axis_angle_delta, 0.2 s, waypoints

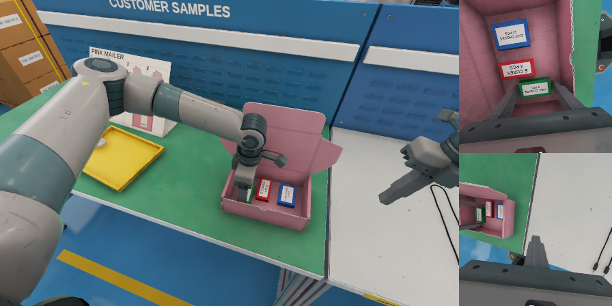R 509 -277 161, 1 26 -97, -5 -96 -26, 0. L 535 67 19, 0 0 -100, -100 4 0, 87. Base. Head 14 45. Camera 134 18 609, 68 17 -71, 24 -97 0

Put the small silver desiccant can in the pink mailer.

right position: 0.0 0.0 0.0
left position: 0.0 0.0 2.4
base: 0.0 0.0 0.0
